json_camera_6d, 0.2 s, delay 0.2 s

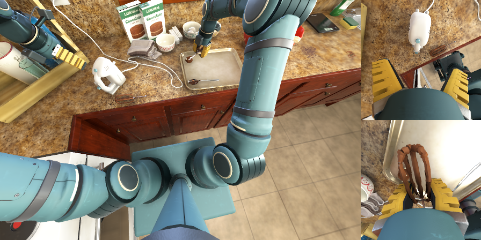R 109 -383 673, -12 35 93, 72 67 -16, 28. L -406 -217 446, 11 15 98, 91 38 -16, 87. Camera 575, 0 -38 -92
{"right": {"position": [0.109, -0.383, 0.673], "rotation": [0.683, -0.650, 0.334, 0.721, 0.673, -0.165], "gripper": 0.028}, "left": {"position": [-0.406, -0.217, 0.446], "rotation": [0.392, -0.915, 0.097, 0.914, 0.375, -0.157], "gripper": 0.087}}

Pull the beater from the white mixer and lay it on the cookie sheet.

{"right": {"position": [0.158, -0.361, 0.723], "rotation": [0.723, -0.616, 0.314, 0.690, 0.670, -0.275], "gripper": 0.006}, "left": {"position": [-0.409, -0.207, 0.434], "rotation": [0.392, -0.915, 0.100, 0.914, 0.374, -0.159], "gripper": 0.087}}
